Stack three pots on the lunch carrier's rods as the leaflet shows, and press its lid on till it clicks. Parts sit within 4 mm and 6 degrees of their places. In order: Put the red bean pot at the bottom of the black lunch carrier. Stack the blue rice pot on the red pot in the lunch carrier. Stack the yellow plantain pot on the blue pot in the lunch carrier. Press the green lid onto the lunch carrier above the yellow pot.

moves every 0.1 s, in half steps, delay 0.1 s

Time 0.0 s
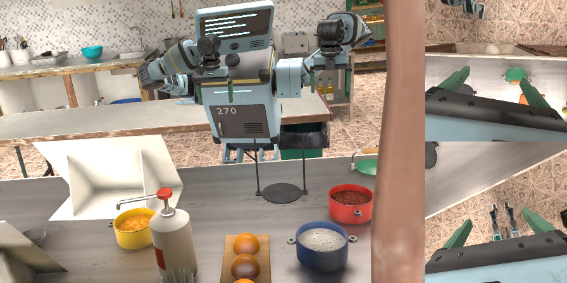C523 R488616599500600500404500526110e425591632 L593614584499600500597501474110e636573646

hold
B503501495
B511504483
B521508467
B531512453
B539514442
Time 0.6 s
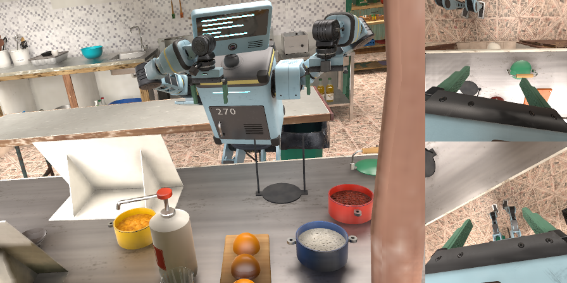C523 R478616592500600500407500537110e420591632 L580614566499600500593501463110e632573627

B544515434
B546516430
B544515432
B540514438
B534512448
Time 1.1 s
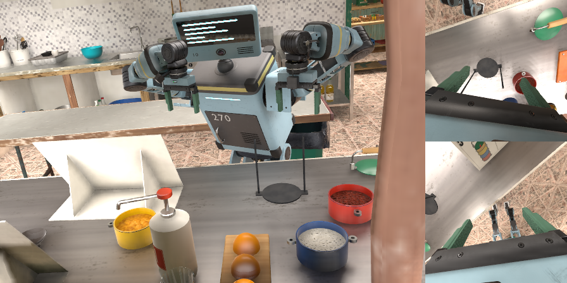C523 R454616580500600500418500557110e405591633 L547614531500600501582501443110e609573576

B525509461
B515506476
hold
hold
L507500503500498500500 B500500500
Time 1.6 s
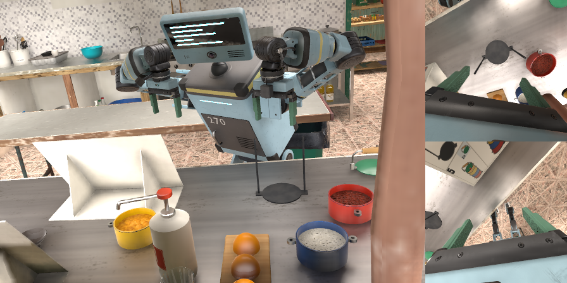C523 R445616578501600500423500563110e401591634 L534614522500600500577501437110e599573561

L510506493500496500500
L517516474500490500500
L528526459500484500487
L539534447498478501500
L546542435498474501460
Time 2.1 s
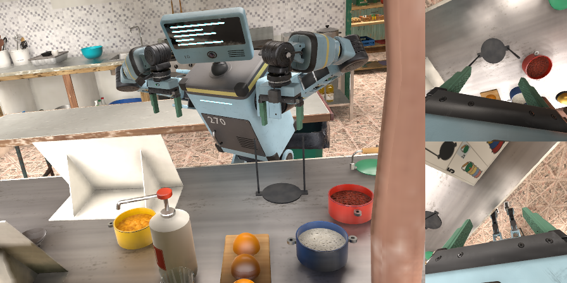C523 R445616578500600500423500564110e401591634 L540619514499600500584501446097e602578559

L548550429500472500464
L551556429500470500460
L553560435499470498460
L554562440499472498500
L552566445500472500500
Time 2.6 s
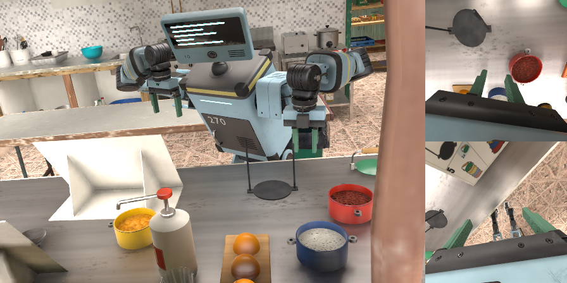C523 R445616578500600500423500564110e401591634 L555635496500600500596500471028e604587554

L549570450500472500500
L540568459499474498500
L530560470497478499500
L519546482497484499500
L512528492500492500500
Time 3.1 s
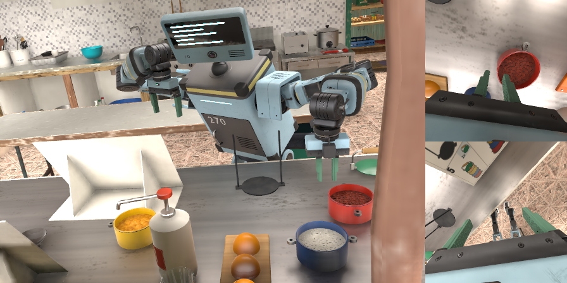C523 R445616578500600500423500564110e401591634 L565652486500600500600500493028e606596551

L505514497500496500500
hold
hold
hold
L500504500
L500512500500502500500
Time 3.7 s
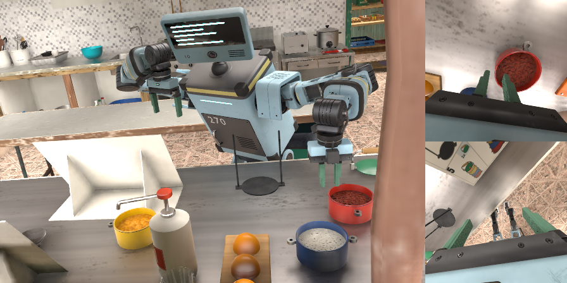C523 R445616578500600500423500564110e401591634 L565654486500600500600500494028e607597551

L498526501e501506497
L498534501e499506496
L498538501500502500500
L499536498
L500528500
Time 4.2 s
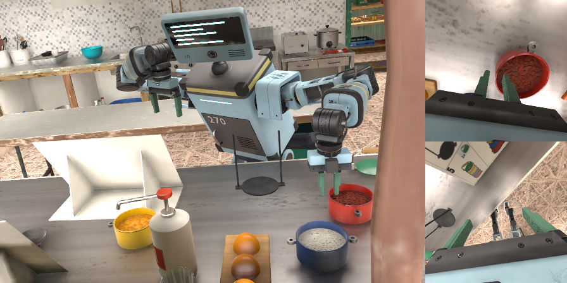C523 R445616578500600500423500564110e401591634 L565663486500600500600500493028e607599550

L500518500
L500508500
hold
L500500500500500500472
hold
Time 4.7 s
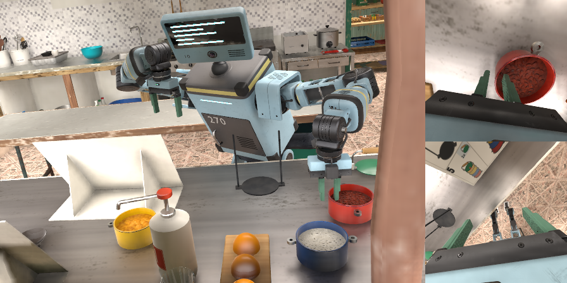C523 R445616578500600500423500564110e401591634 L565665486500600500600500493020e607601550

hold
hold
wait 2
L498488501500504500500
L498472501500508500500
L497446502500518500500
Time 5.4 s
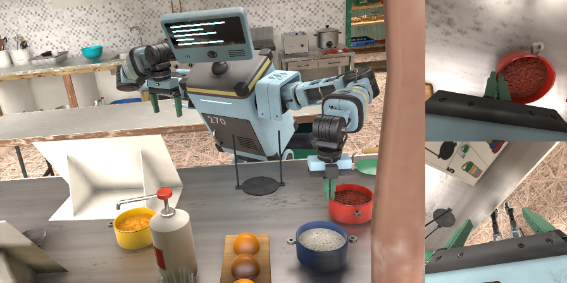C523 R445616578500600500423500564110e401591634 L565664486500600500600500491004e607600550

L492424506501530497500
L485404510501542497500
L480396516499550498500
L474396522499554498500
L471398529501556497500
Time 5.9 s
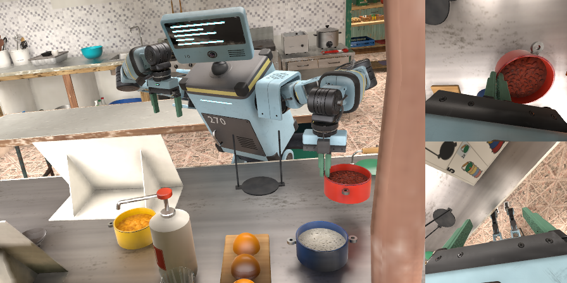C523 R445616578500600500423500564110e401591634 L561641488500600500590500456004e604590552

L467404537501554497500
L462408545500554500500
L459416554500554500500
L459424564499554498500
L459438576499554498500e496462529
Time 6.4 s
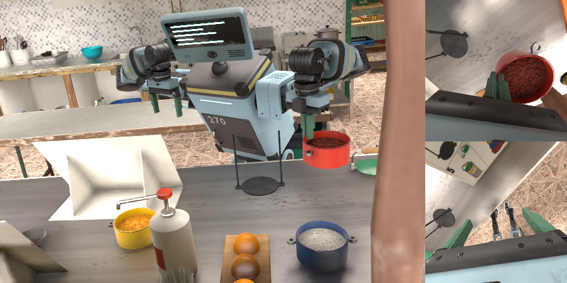C523 R445616578500600500423500564110e401591634 L551616500500600501556500417004e601580556

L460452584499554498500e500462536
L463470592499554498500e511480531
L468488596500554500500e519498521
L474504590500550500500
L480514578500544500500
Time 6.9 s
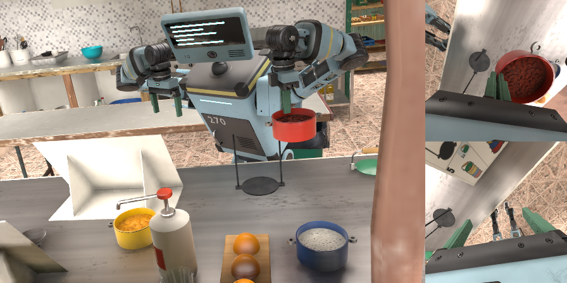C523 R445616578500600500423500564110e401591634 L541607525500600500507500400004e604576563

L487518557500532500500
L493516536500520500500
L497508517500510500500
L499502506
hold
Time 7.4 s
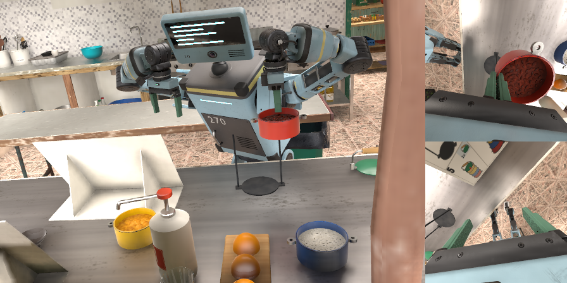C523 R445616578500600500423500564110e401591634 L538611536501600500485501401004e606579563

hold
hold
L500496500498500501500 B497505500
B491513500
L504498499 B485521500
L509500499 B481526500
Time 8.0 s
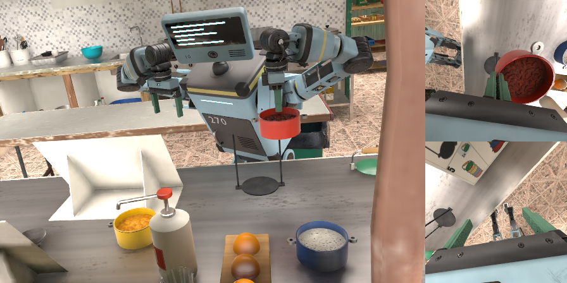C523 R450616578501600500423501564110e406591634 L543611536501600500485501401004e612579562

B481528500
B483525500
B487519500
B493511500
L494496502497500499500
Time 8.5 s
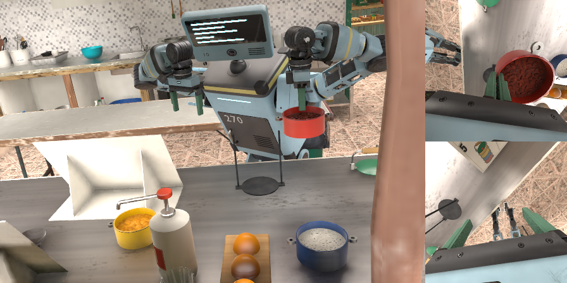C523 R465616576500600500423500564110e421591632 L558611534500600500485500401004e627579561

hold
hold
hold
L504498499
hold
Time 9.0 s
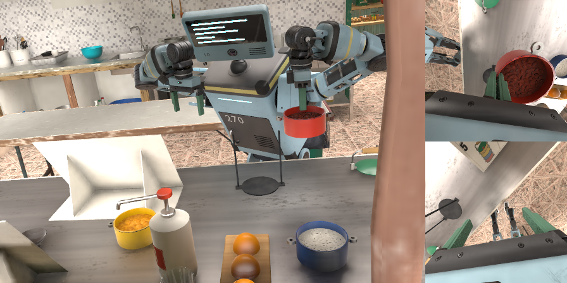C523 R464616576500600500423500564110e420591632 L558611534501600500485500401004e626579561

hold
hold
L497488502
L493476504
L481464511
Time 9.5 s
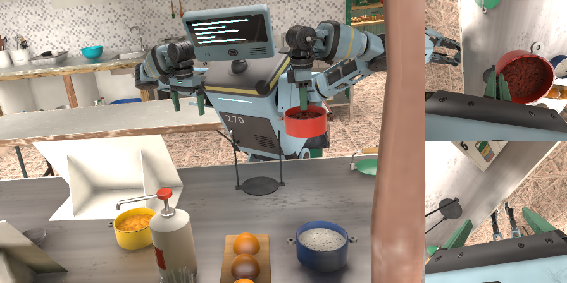C523 R465616576500600500423500564110e420591632 L558610534500600500485500401004e625577562

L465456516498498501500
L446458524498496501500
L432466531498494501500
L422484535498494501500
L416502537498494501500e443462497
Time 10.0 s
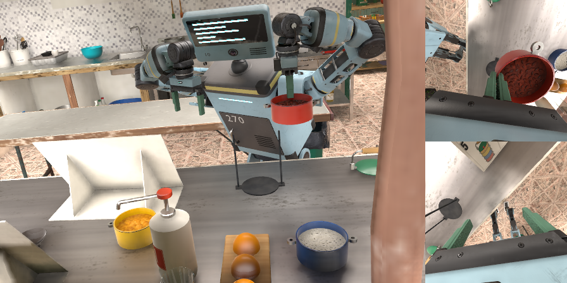C523 R465616576500600500423500564110e421591632 L544600540500600500488500401004e613563566

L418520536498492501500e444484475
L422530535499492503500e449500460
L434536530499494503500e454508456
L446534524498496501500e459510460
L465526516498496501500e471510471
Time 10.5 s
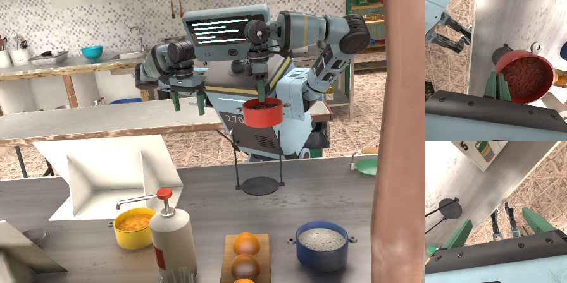C523 R465616576500600500423500564110e421591632 L524607550500600499494499400004e599562556

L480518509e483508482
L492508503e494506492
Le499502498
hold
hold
